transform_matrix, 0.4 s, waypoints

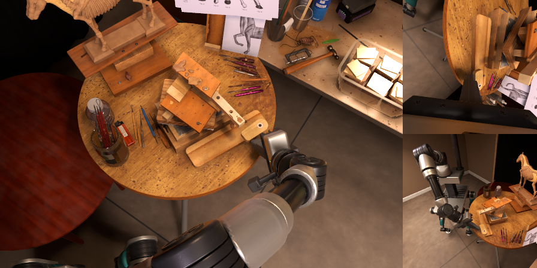R 544 398 29, -11 62 -78, -13 77 63, 0. Camera 337 46 946, 7 41 -91, 98 -19 -1
matrix: -0.985 -0.134 -0.105 0.544 -0.171 0.766 0.620 0.398 -0.003 0.629 -0.778 0.029; gripper: 0.000

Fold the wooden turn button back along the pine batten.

matrix: -0.985 -0.132 -0.108 0.539 -0.170 0.771 0.614 0.394 0.003 0.623 -0.782 0.033
